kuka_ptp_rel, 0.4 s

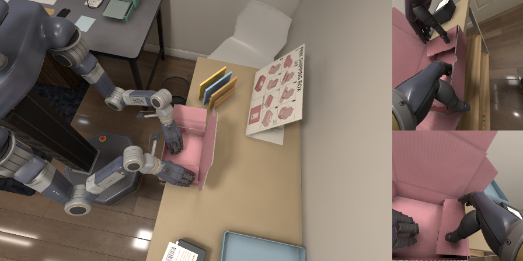R joints 20 33 -47 100 3 -79 49, 566 -82 864, 21 22 -95, 96 -21 16, 96, tips 15 -6 123, 21 106 124, 4 107 125, -13 107 122, -28 104 102. L joints -5 25 -6 95 26 -93 -38, 481 59 800, -2 5 -100, -55 83 5, 96, tips 16 7 123, 21 -106 124, 4 -107 125, -13 -107 122, -28 -104 102. Torso joints 507. Base. Camera 612 -302 1753, -2 42 -91, 98 19 7

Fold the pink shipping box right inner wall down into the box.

R: PTP_REL {A1 -0.45, A2 6.53, A3 -0.26, A4 -5.79, A5 13.29, A6 -0.90, A7 -13.00}
L: PTP_REL {A1 0.01, A2 0.07, A3 0.01, A4 0.07, A5 0.02, A6 -0.13, A7 0.04}
L: SET_thumb({thumb_x -0.3, thumb_y 1.1, thumb_z -1.3})
